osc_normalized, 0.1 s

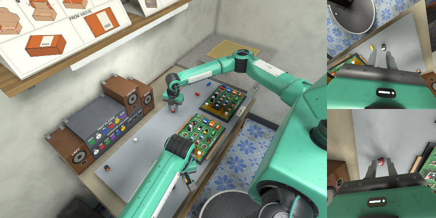R 660 -151 40, 0 0 -100, -96 -29 0, 31. L 362 218 167, 0 0 -100, 66 75 0, 29. Base. Camera 199 467 867, 45 -52 -73, -78 -62 -4

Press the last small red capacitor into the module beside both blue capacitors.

[0.000, 0.000, 0.000, 0.000, 0.000, 0.000, 0.43, 0.000, 0.000, 0.000, 0.000, 0.000, 0.000, 0.48, 0.000, 0.000, 0.000]
